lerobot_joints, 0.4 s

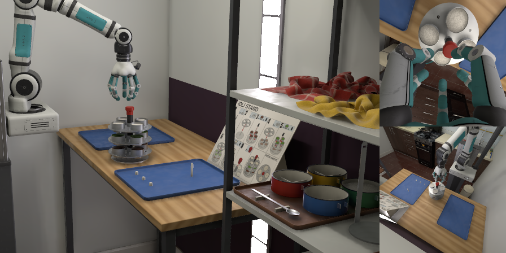R joints 17 -3 121 0 62 97, 439 -119 279, 0 0 -100, -42 -91 0, 59, tips 0 -38 147, 36 -11 147, 22 30 146, -22 30 147, -35 -11 146. Torso joints 724. Base. Camera -348 -2233 707, 45 86 -24, 89 -46 2
{"j1.pos": 17.4, "j2.pos": -2.9, "j3.pos": 120.7, "j4.pos": -0.2, "j5.pos": 62.2, "j6.pos": 97.3, "grip.pos": 37, "thumb_x.pos": 0.0, "thumb_y.pos": -38.0, "thumb_z.pos": 146.7, "index_x.pos": 35.5, "index_y.pos": -11.4, "index_z.pos": 146.8, "middle_x.pos": 21.6, "middle_y.pos": 30.0, "middle_z.pos": 146.4, "ring_x.pos": -21.8, "ring_y.pos": 29.9, "ring_z.pos": 146.7, "little_x.pos": -35.4, "little_y.pos": -11.4, "little_z.pos": 146.2, "t1.pos": 724.3, "forward.pos": 0.0, "left.pos": 0.0, "turn_left.pos": 0.0}

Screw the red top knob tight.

{"j1.pos": 17.4, "j2.pos": -8.8, "j3.pos": 121.7, "j4.pos": -0.2, "j5.pos": 67.4, "j6.pos": 97.3, "grip.pos": 58, "thumb_x.pos": 0.0, "thumb_y.pos": -55.1, "thumb_z.pos": 146.7, "index_x.pos": 52.0, "index_y.pos": -16.7, "index_z.pos": 146.9, "middle_x.pos": 32.7, "middle_y.pos": 44.6, "middle_z.pos": 146.5, "ring_x.pos": -32.1, "ring_y.pos": 44.5, "ring_z.pos": 146.8, "little_x.pos": -51.9, "little_y.pos": -16.7, "little_z.pos": 146.2, "t1.pos": 724.3, "forward.pos": -0.1, "left.pos": -0.2, "turn_left.pos": 0.0}
